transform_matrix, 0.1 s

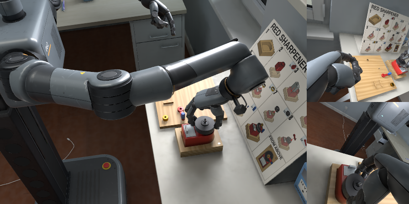R 566 -269 971, 1 -3 -100, -88 47 -2, 53, tips 17 12 124, 27 81 124, 6 81 124, -13 42 57. L 472 114 1066, -27 -77 -58, -94 7 35, 0, tips 35 -77 94, 29 -110 121, 6 -40 65, -13 -37 60. Base. Camera 390 -865 1690, 3 70 -71, 99 -12 -7
right matrix: -0.468 -0.884 0.007 0.566 -0.884 0.467 -0.030 -0.269 0.024 -0.020 -1.000 0.971; gripper: 0.053; thumb: 0.017 0.012 0.124; index: 0.027 0.081 0.124; middle: 0.006 0.081 0.124; ring: -0.013 0.042 0.057
left matrix: 0.230 -0.935 -0.270 0.472 -0.633 0.067 -0.771 0.114 0.739 0.348 -0.577 1.066; gripper: 0.000; thumb: 0.035 -0.077 0.094; index: 0.029 -0.110 0.121; middle: 0.006 -0.040 0.065; ring: -0.013 -0.037 0.060
base: 0.000 0.000 0.000

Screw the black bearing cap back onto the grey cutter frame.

right matrix: -0.808 -0.590 -0.009 0.566 -0.589 0.808 -0.018 -0.269 0.018 -0.009 -1.000 0.970; gripper: 0.038; thumb: 0.018 0.025 0.123; index: 0.026 0.074 0.124; middle: 0.006 0.075 0.123
left matrix: 0.230 -0.935 -0.270 0.472 -0.634 0.066 -0.770 0.113 0.738 0.348 -0.578 1.066; index: 0.029 -0.109 0.121
